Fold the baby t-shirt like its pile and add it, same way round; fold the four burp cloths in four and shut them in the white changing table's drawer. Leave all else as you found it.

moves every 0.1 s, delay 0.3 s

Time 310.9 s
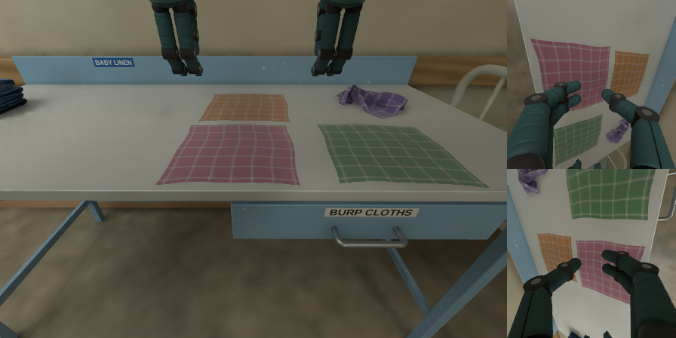C534 R525513350500588548500548412030t500476646i512523647m488523647e577429279 L475513351500588548501452588030t500524645i512477647m488477647e427426279 E500534

B499494500
B499496500
B499497500
hold
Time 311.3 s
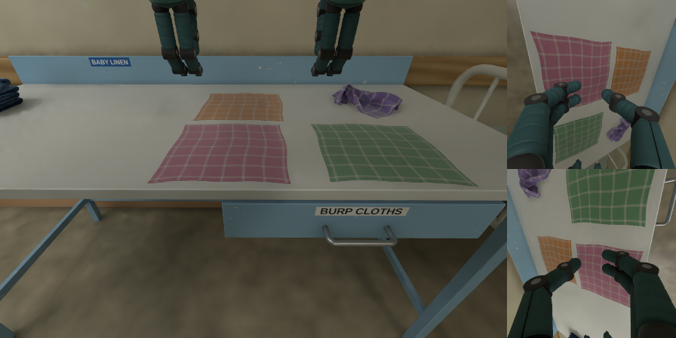C534 R525513350500588548500548412030t500476646i512523647m488523647e577429279 L475513351500588548501452588030t500524645i512477647m488477647e427426279 E500534

hold
hold
hold
hold
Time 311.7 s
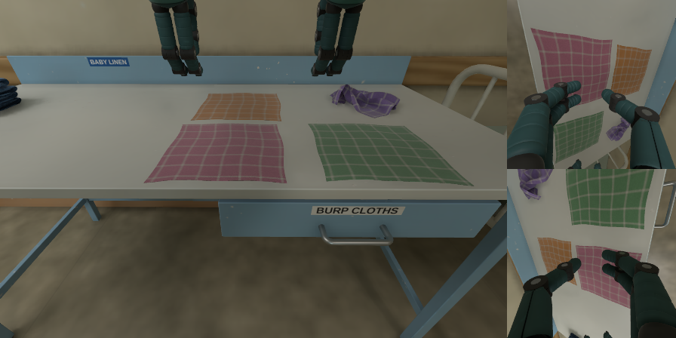C534 R525513350500588548500548412030t500476646i512523647m488523647e577429279 L475513351500588548501452588030t500524645i512477647m488477647e427426279 E500534

R506510488501502500500t500501500i500499500m500499500
R511520475502505500500
R515526468503506500500
R516527467503505499500m500499500
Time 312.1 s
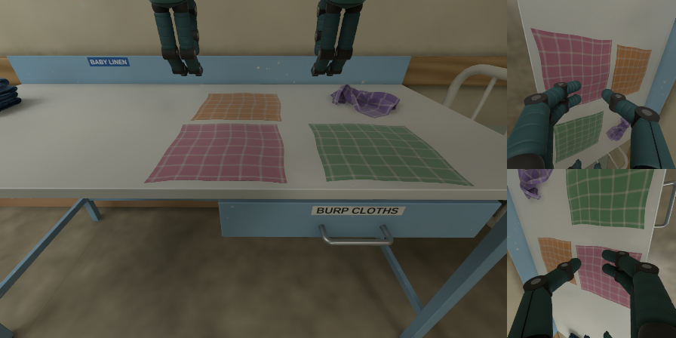C534 R525513350500588548500548412030t500476646i512523647m488523647e577429279 L475513351500588548501452588030t500524645i512477647m488477647e427426279 E500534

R516528466503505499500
R516529465503506500500
R515529467503506500500
R514529470502506500500e505516505
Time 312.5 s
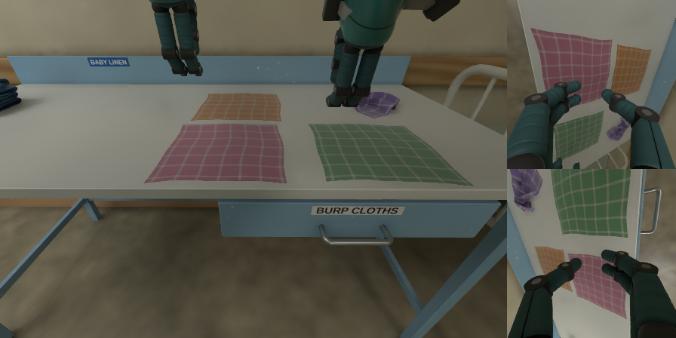C534 R531523338504586551494551414028t500477646i512522647m488523647e582429278 L475513351500588548501452588030t500524645i512477647m488477647e427426279 E500534

R511529474502505500500e501518507
R509528479503505499500e499522508
R507528483504503499500e498526508
R505527486505501499500e497527508
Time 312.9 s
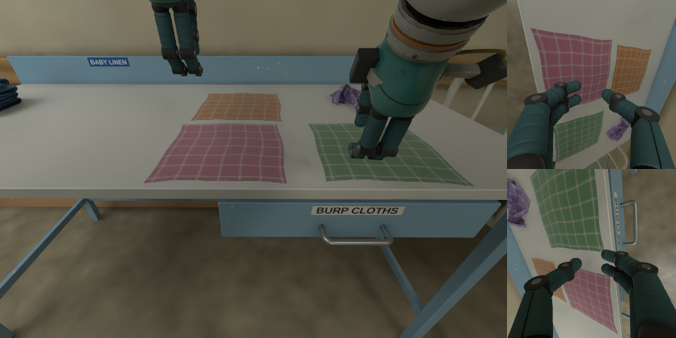C534 R538536324509584554487555417028t500477646i512522647m488522647e585435279 L475513351500588548501452588030t500524645i512477647m488477647e427426279 E500534

R504529487505500499500e496529508
R504528488505500499500e502535506
R504527489505500498500e506540503
R504528490505500498500e503538503
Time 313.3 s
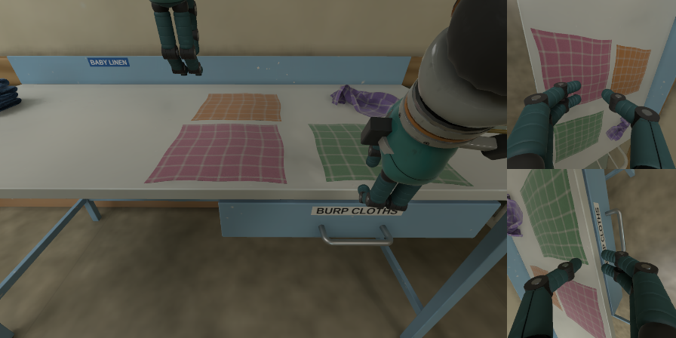C534 R541548316512580558483559421028t500477646i512522647m488522647e585446283 L475513351500588548501452588030t500524645i512477647m488477647e427426279 E500534

R503526492505499499500e497532503
R502525493505499499500e494529502
R501523495506500499500e493527501
R501520498505500499500e493524500
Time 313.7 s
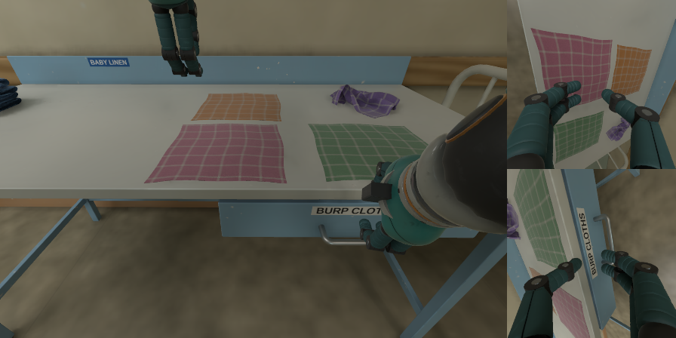C534 R543560311514576564484566426028t500477646i512522647m488522647e586462284 L475513351500588548501452588030t500524645i512477647m488477647e427426279 E500534

R501519500503500499500e495519500
R500517503e496514499
R500514506e497509499
R500512506e497507500
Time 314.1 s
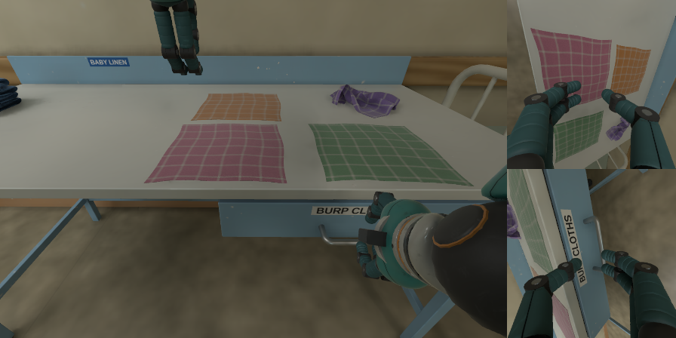C534 R544570309515570570485571431028t500477646i512522647m488522647e583473285 L475513351500588548500452588030t500524645i512477647m488477647e427426279 E500534

R500508503
hold
hold
hold
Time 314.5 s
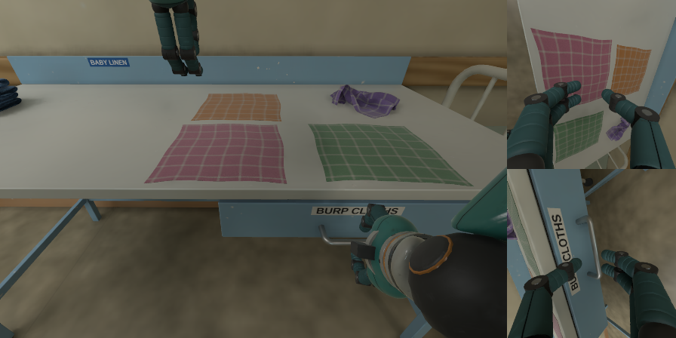C534 R544577311515569570486572432028t500477646i512522647m488522647e581479285 L475513351500588548501452588030t500524645i512477647m488477647e427426279 E500534

R502505503e497500501
R503511507e493501502
R502513508e491503502
R501512508e492503501
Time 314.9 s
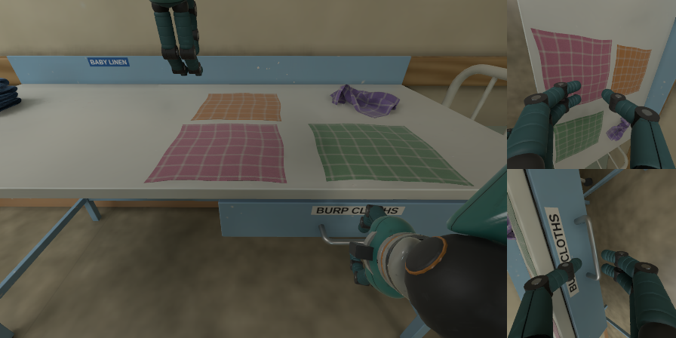C534 R544577312515569570486572432028t500477646i512522647m488522647e581479285 L475513351500588548500452588030t500524645i512477647m488477647e427426279 E500534

R502510508e494503501
R502509508e495503500
R502509508e496503500
R502508509e497503500
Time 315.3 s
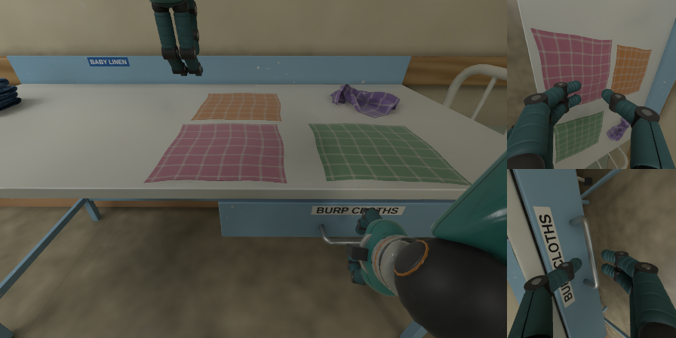C534 R545582315515569570486572432028t500477646i512522647m488522647e577480285 L475513351500588548500452588030t500524645i512477647m488477647e427426279 E500534

R502508507e498504500
R501506506e498503500
hold
R500501501
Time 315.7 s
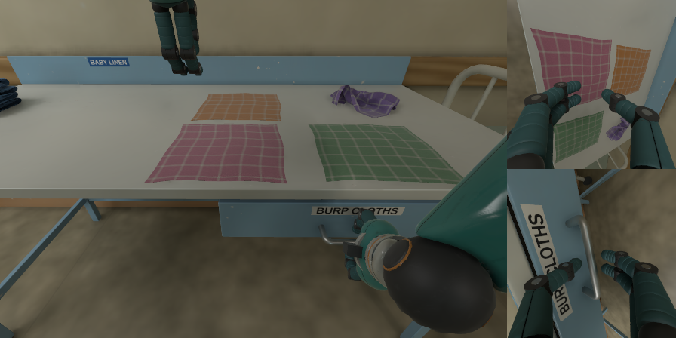C534 R546586318515569570486572432028t500477646i512522647m488522647e575482285 L475513351500588548501452588030t500524645i512477647m488477647e427426279 E500534

hold
Rt500505500i500495500m500495500
hold
Rt500505500i500495500m500495500
Rt500505500i500495500m500495500
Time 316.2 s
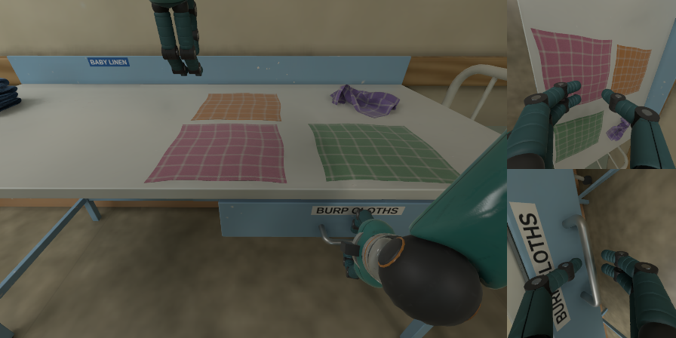C534 R546588320515570570486572432028t500477645i512522647m488522647e575483285 L475513351500588548500452588030t500524645i512477647m488477647e427426279 E500534

Rt500505500i500495500m500495500
Rt500505500i500495500m500495500
Rt500505500i500494500m500495500
Rt500505500i500494500m500495500
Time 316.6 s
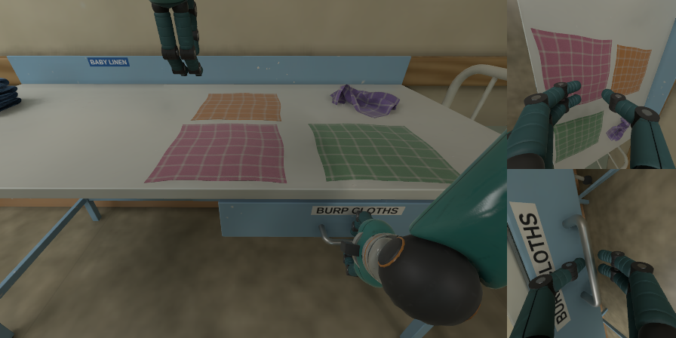C534 R546588320515570570486572432016t500483645i512517647m488516647e575483285 L475513351500588548500452588030t500524645i512477647m488477647e427426279 E500534

Rt500505500i500494500m500495500
Rt500505500i500494500m500495500
Rt500502500i500498500m500497500
Rt500508496i500493497m500494497
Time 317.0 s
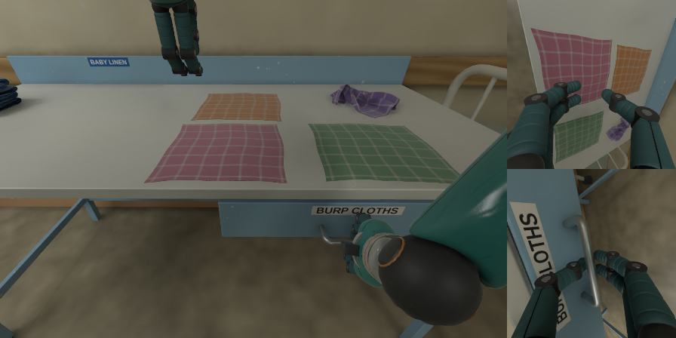C534 R546588320515570570486572432004t500489646i512510647m488511647e575483285 L475513351500588548501452588030t500524645i512477647m488477647e427426279 E500534

Rt500517490i500486493m500487493
Rt500526483i500479488m500480489
Rt500526482i500480488m500481489
Rt500525483
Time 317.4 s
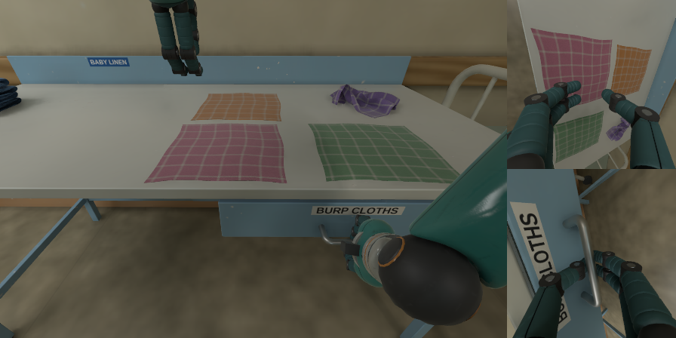C534 R546588320515569570486572432000t500494645i512505646m488505646e575483285 L475513351500588548501452588030t500524645i512477647m488477647e427426279 E500534

hold
R499500495
R500500491e497499501
R500501487e494498502
R499500485e493498501
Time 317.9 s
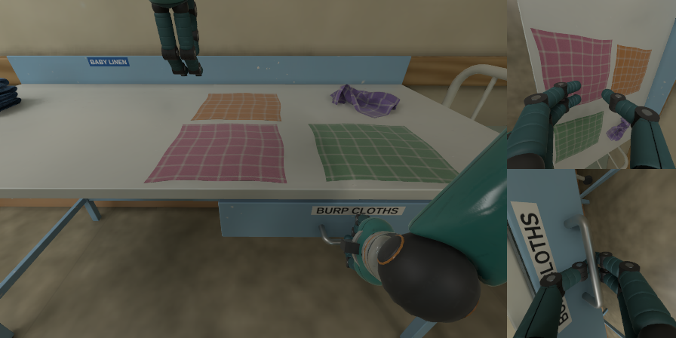C534 R546588321515569570486572432000t500498643i512501644m488501644e575483285 L475513351500588548500452588030t500524645i512477647m488477647e427426279 E500534

R499500483e494499501
R499500483e494500501
R499501483e494500501
R499500484e494500501
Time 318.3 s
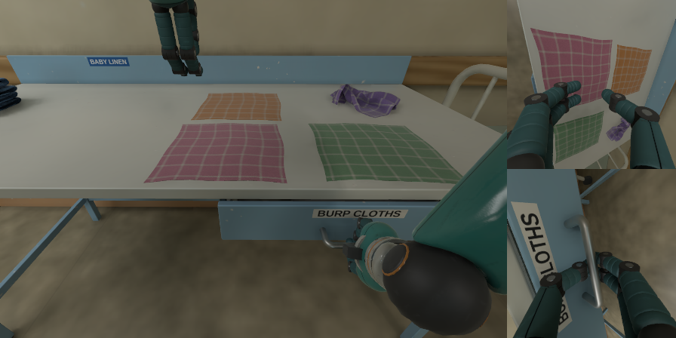C534 R546588318515569571486572432000t500498643i512501644m488501644e573482286 L475513351500588548500452588030t500524645i512477647m488477647e427426279 E500534

R499500484e494500501
R499500485e494501501
R499500488e496501500
Re498501500
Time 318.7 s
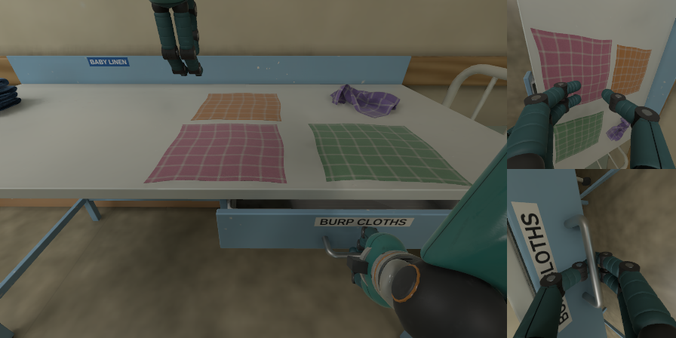C534 R546588313515569571486572432000t500498643i512501644m488501644e571482286 L475513351500588548501452588030t500524645i512477647m488477647e427426278 E500534

hold
hold
R499500487e496501500
R499500479e493503500
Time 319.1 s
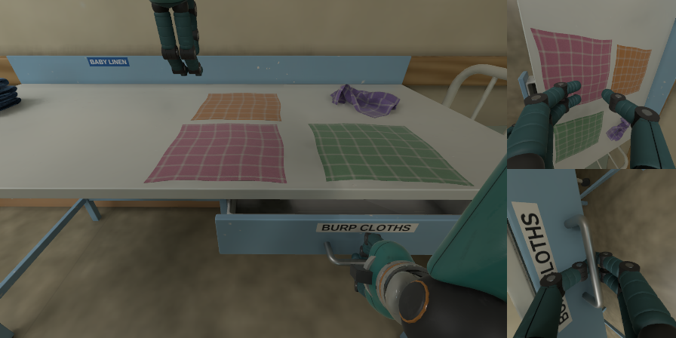C534 R546588310515569570485572432000t500498643i512501644m488501644e569482286 L475513351500588548501452588030t500524645i512477647m488477647e427426278 E500534

R499500474e491504500
R499500473e491505500
R499500473e491506499
R499500472e491508499
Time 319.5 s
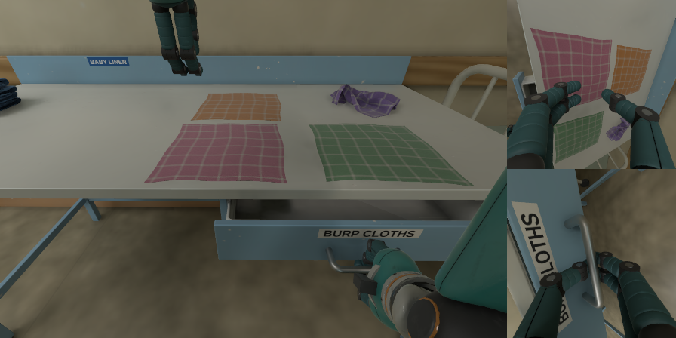C534 R546588306515569570485572432000t500498643i512501644m488501644e568482286 L475513351500588548501452588030t500524645i512477647m488477647e427426278 E500534

R499500471500499500500e491509498
R498500471e492511498
R498500471e492511497
R498500470e493512497
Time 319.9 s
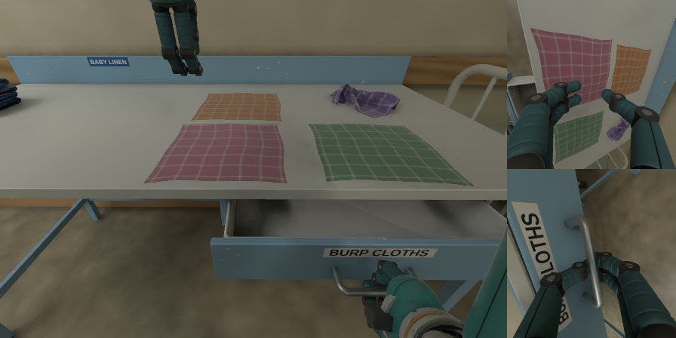C534 R546588296515569570485572432000t500498643i512501644m488501644e564484286 L475513351500588548501452588030t500524645i512477647m488477647e427425278 E500534

R498500470e493513496
R498500471e493514496
R498500471e494515495
R498500472
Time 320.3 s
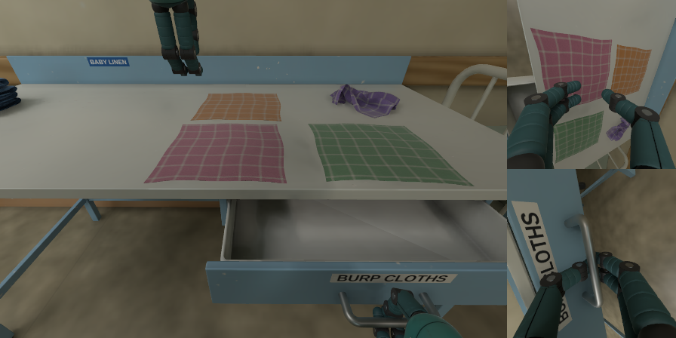C534 R546588286515569571486572432000t500498643i512501644m488501644e561488285 L475513351500588548501452588030t500524645i512477647m488477647e427426278 E500534

R497500473499500500500
R497500475
R497499476499500499500
R496499479
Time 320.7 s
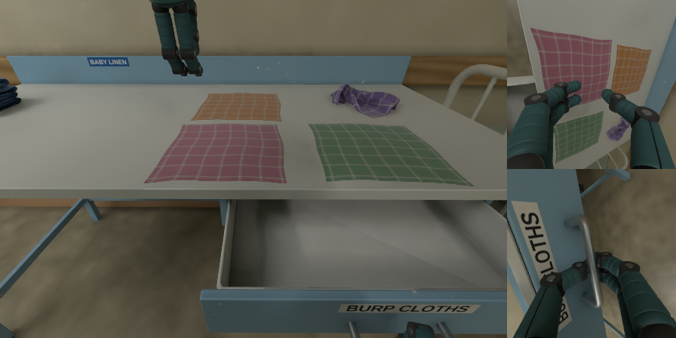C534 R546588277515569571486572432000t500498643i512501644m488501644e560494283 L475513351500588548501452588030t500524645i512477647m488477647e427426278 E500534

R496500485
hold
R497499494
hold
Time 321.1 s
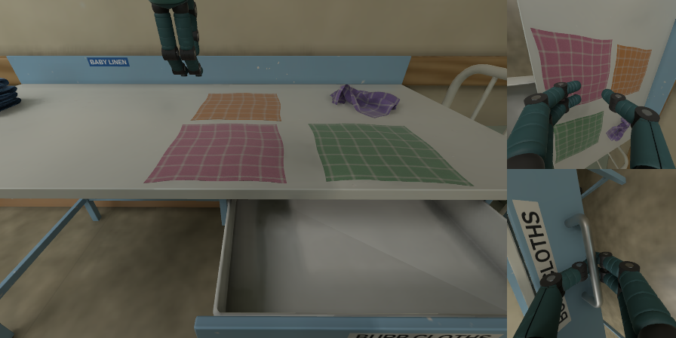C534 R546588269516569570487572432000t500498643i512501644m488501644e559499281 L475513351500588548501452588030t500524645i512477647m488477647e427426279 E500534

Rt500517489i500488493m500489494
Rt500503498i500499499m500499500
Rt500492502i500509502m500509502
Rt500484502i500517502m500517502
Rt500479502i500520502m500520502
R499500499
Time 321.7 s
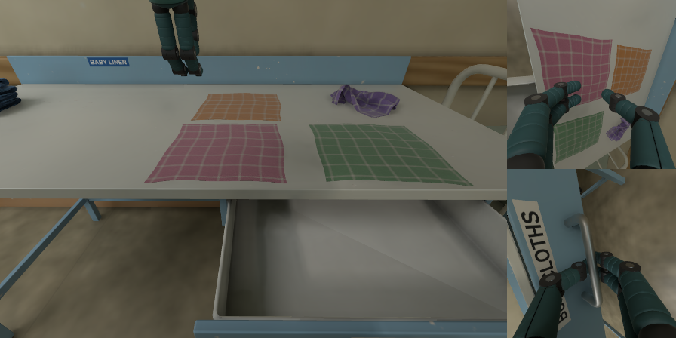C534 R546588269516569570486572432000t500496644i512502645m488502644e559500281 L475513351500588548501452588030t500524645i512477647m488477647e427426279 E500534

Rt500493500i500508500
hold
Rt500501500
hold
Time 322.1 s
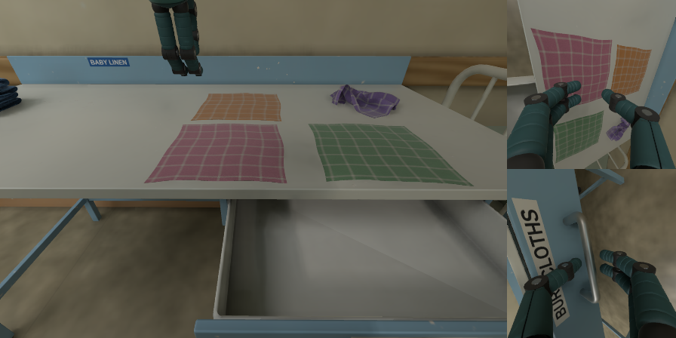C534 R545588268516570570486572432029t500476646i512521647m488521646e558500281 L475513351500588548501452588030t500524645i512477647m488477647e427426279 E500534

R500500499
R500497498498500501500
R499494496497500502500
R499492495497500502500
R500492494497500501500e507495503
R500492495496500501500
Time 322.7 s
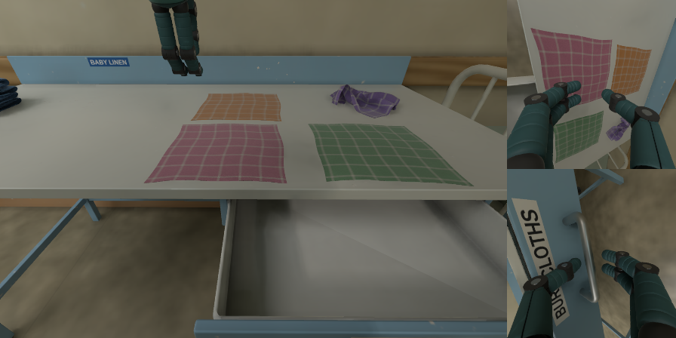C534 R545587267515571569486571431030t500476646i512523647m488523647e559500281 L475513351500588548500452588030t500524645i512477647m488477647e427426279 E500534

R500491496496500502500
R501488497494500503500
R501487497490500503500e518477507
R501485497489500502500e528474506
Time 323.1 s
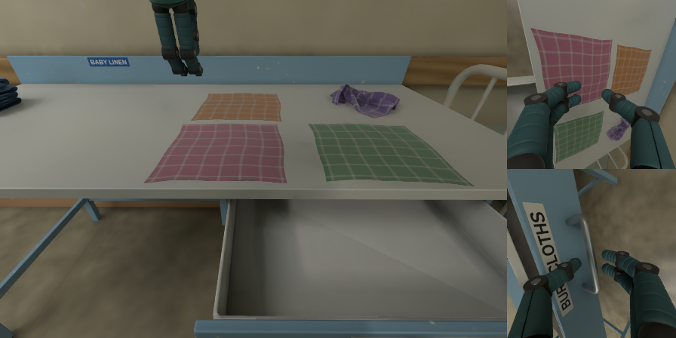C534 R545584265514574565485567427030t500476646i512523647m488523647e561497283 L475513351500588548501452588030t500524645i512477647m488477647e427426279 E500534

R501484498489501502500e532474503 L500501499t500499500i500501500m500502500
R500482499489501502500e534472501 L499505496497500500500t500496499i500504499m500504499
R500483500488500502500e532471500 L498511491494500500500t500499500i500501500m500501500
R499482501488499503500e516460503 L497513489494500500500i500501500
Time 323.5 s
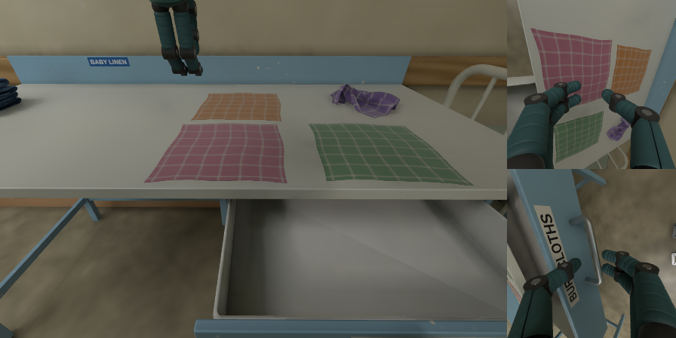C534 R545578263511582556482557419030t500476646i512523647m488523647e569488285 L475513351500588548500452588030t500524645i512477647m488477647e427426279 E500534

R498482502489498503500e481442509 L496514489494500500500
R498483504490498503500e443426509 L496512489494500500500
R500484505490499501500e443430502 L496512490494500500500
R502484505490499501500e472444494 L496514489494500500500
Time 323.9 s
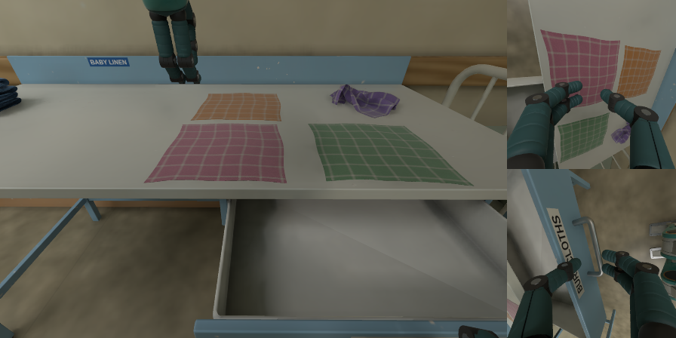C534 R545570263507591541481541411030t500476646i512523647m488523647e580474286 L474517347500591542501458591026t500522645i512479647m488479647e426427279 E500534

R503484502489499501500t500501500i500499500m500499500e502456490 L497515488494500500500
R501483505490498501500t500503499e515463489 L498514487493500500500
R496484512493497501500t500506498i500495499m500495499e513469489 L497515487493500500500
R491486522495497501500t500502500i500498500m500498500e507472489 L495517486493500500500
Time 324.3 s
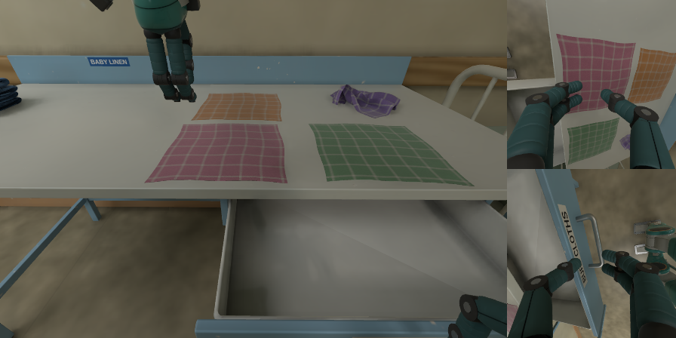C534 R545563264504596527483527405030t500476646i512523647m488523647e562446287 L473523342500594534501466594027t500522645i512479647m488479647e425430280 E500534

R486486533496497500500t500505499i500496499m500496499e500472489 L496514487494500500500
R485488536496497500500t500498501i500501500m500501500e494478490 L497514488494500500500
R487492531496498501500e491485494 L498512491495500500500
R488493528497498501500i500502501e490489495 L499506494497500500500
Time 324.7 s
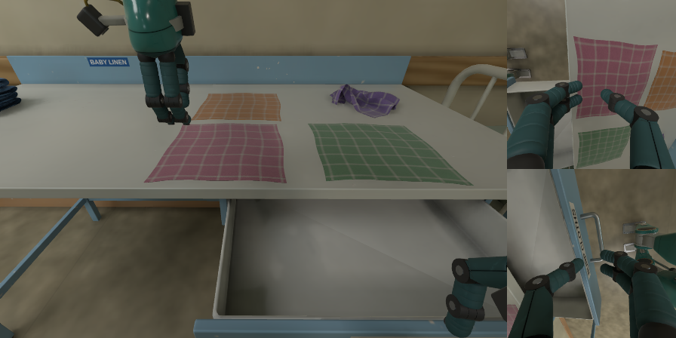C534 R543556269501599516487516402023t500480644i512520646m488520646e567431282 L471529336500597524501476597027t500522645i512479647m488479647e423433281 E500534

R489495526498498500500e490494497 L498508493497500500500
R489493528498498500500t500499500e495497498 L498506494497500500500
R488495528e508505502 L498509494496500500500
R487495528497498500500e522514506 L498508494496500500500
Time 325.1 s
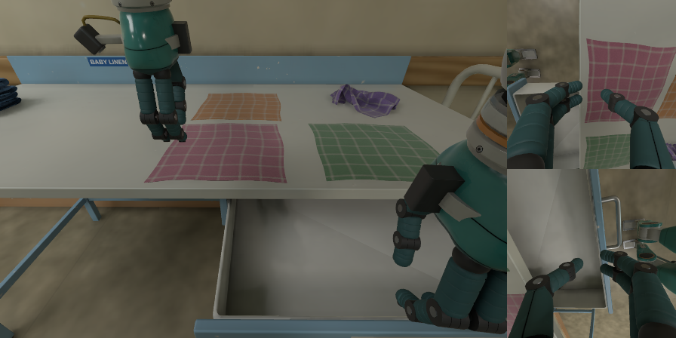C534 R537552283500599510490510401025t500479645i512521646m488520646e563424279 L470534332500599517501483599027t500522645i512479647m488479647e422436282 E500534

R488494528497498500500e528520507 L499506495497500500500
R489496526497498500500e526525508 L498508494497500500500
R489495527498498500500e519523506 L498506495497500500500
R489495527498498500500 L498505495497500500500
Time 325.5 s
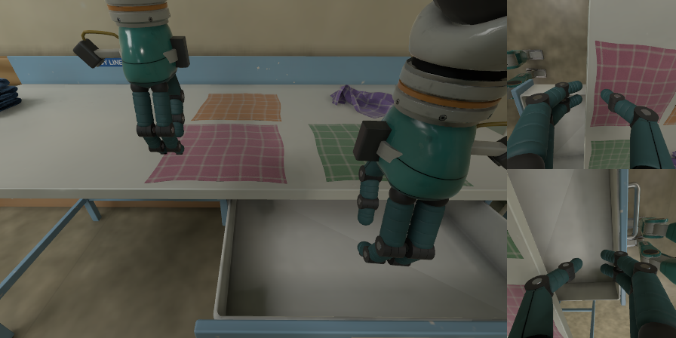C534 R531549296500600508493508401026t500478645i512521647m488521646e566426279 L470537329500599512501488599027t500522645i512479647m488479647e422438283 E500534

R488495527498498500500 L499506495497500500500
R486495530497498501500 L498509494496500500500
R484493536496497501500 L498510492494500500500
R488494529 L499507493495500500500
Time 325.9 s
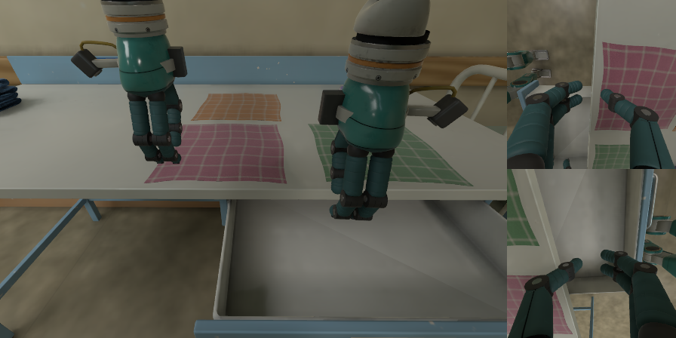C534 R526547308500600504495504400026t500478645i512521647m488521646e574435282 L469540327500600507501493600027t500522645i512479647m488479647e421440283 E500534

R494497513499499500500 L499503497
hold
hold
hold
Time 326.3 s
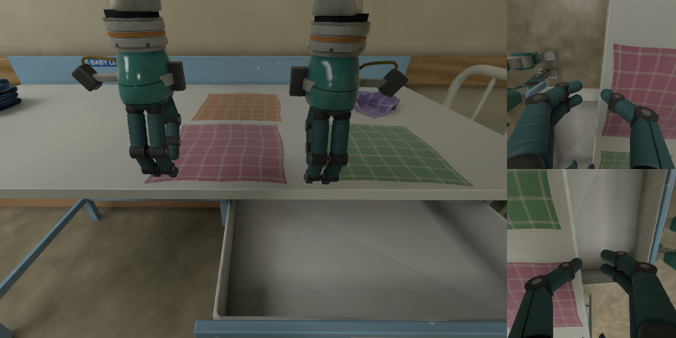C534 R520544321499600499498499400026t500478645i512521647m488521646e571443285 L468544324500600500501500600027t500522645i512479647m488479647e421443284 E500534

B503503500
B512510500
B522518499
B528524499
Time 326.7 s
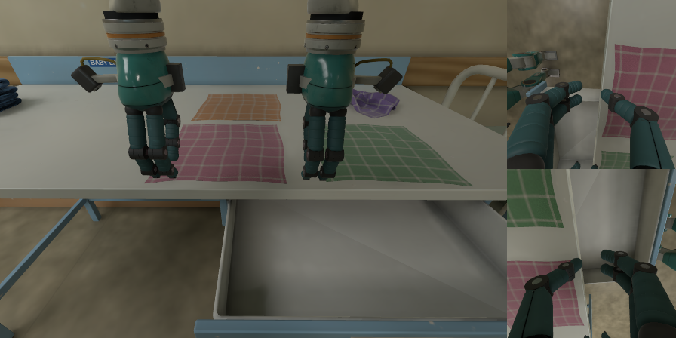C534 R520544322499600499499499400026t500478645i512521647m488521646e570443285 L468544324500600500501500600027t500522645i512479647m488479647e421444284 E500534

B529525499
B525521499
B515513499
L503498498
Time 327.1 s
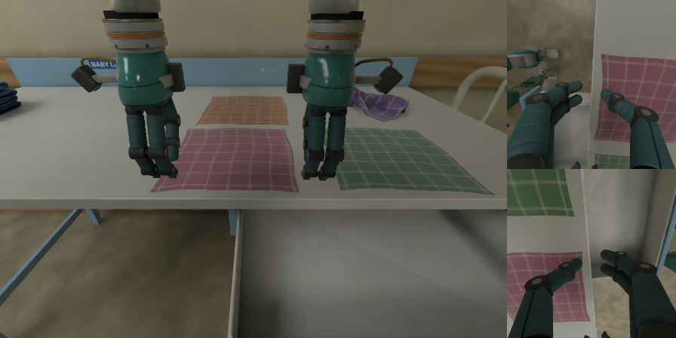C534 R520544322499600499499499400026t500478645i512521647m488521646e570443285 L468544324500600500501500600027t500522645i512479647m488479647e421444284 E500534

hold
hold
hold
hold
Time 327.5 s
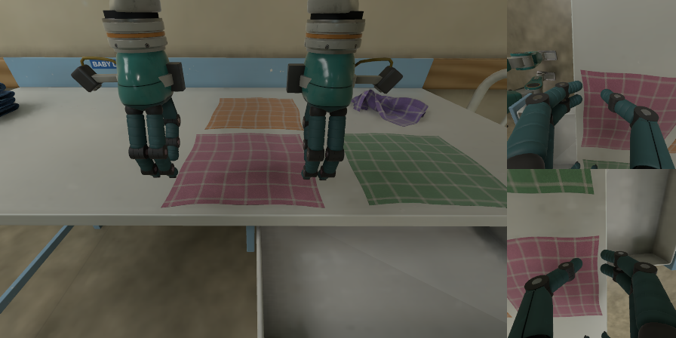C534 R520544322499600499499499400026t500478645i512521647m488521646e571443285 L468544324500600500501500600027t500522645i512479647m488479647e421443283 E500534

hold
hold
hold
hold
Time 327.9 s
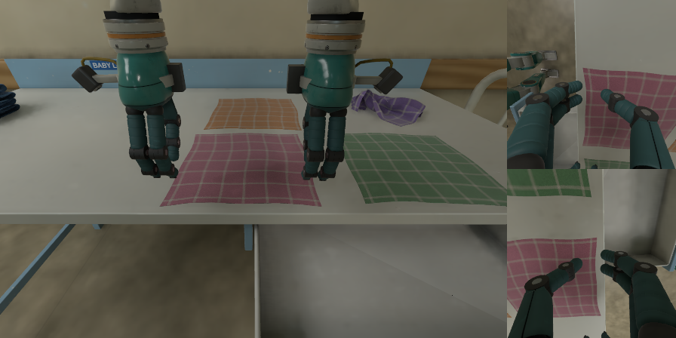C534 R520544322499600499499499400026t500478645i512521647m488521646e570443285 L468544324500600500501500600027t500522645i512479647m488479647e421444284 E500534

hold
R500508502 L500509501
R500516504 L501517502
R500522505500499499500 L501522503
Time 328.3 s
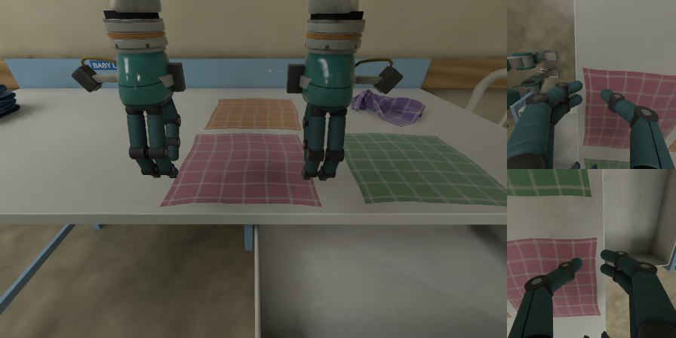C534 R520544322499600499499499400026t500478645i512521647m488521646e570443285 L468544324500600500501500600027t500522645i512479647m488479647e421444284 E500534

R500521506 L501522503
R500519505 L501520503
R500515503 L501516502
R500511502 L500511501
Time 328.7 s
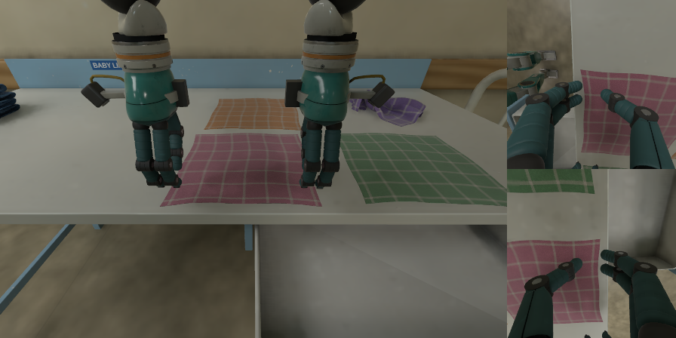C534 R520550323499600499499499400026t500478645i512521647m488521646e569448287 L468550324500600500501500600027t500522645i512479647m488479647e423448285 E500534

R500508501 L500508500
R500505500 L500506500
R500504500 L500504499
L500502499
